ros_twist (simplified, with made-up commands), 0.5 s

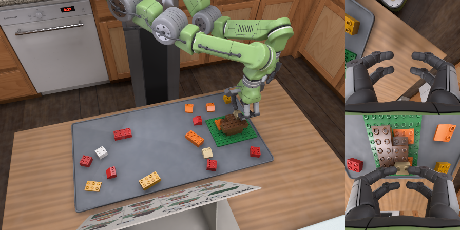R 471 249 68, 0 0 -100, -100 -8 0, 19, tips 18 -18 132, 18 18 131, -18 15 130, -18 -14 130. L 333 388 55, 0 0 -100, -58 82 0, 33, tips 18 25 130, 18 -25 130, -18 -25 131, -18 25 130. Base. Camera 1042 -136 806, -63 13 -76, 20 98 0

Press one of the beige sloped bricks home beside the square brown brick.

right_twist: {linear: {x: 0.005, y: -0.004, z: -0.020}, angular: {x: 0.00, y: 0.00, z: 0.00}}
right_gripper: {position: 0.004}
right_thumb: {thumb_x: 0.000, thumb_y: 0.000, thumb_z: 0.000}
right_index: {index_x: 0.000, index_y: -0.002, index_z: -0.002}
right_middle: {middle_x: 0.000, middle_y: 0.000, middle_z: 0.000}
right_ring: {ring_x: 0.000, ring_y: 0.000, ring_z: 0.000}
left_twist: {linear: {x: 0.000, y: 0.000, z: 0.000}, angular: {x: 0.00, y: 0.00, z: 0.00}}
left_gripper: {position: 0.034}
left_thumb: {thumb_x: 0.000, thumb_y: 0.000, thumb_z: 0.000}
left_index: {index_x: 0.000, index_y: 0.000, index_z: 0.000}
left_middle: {middle_x: 0.000, middle_y: 0.000, middle_z: 0.000}
left_ring: {ring_x: 0.000, ring_y: 0.000, ring_z: 0.000}
cmd_vel: {linear: {x: 0.000, y: 0.000}, angular: {z: 0.000}}
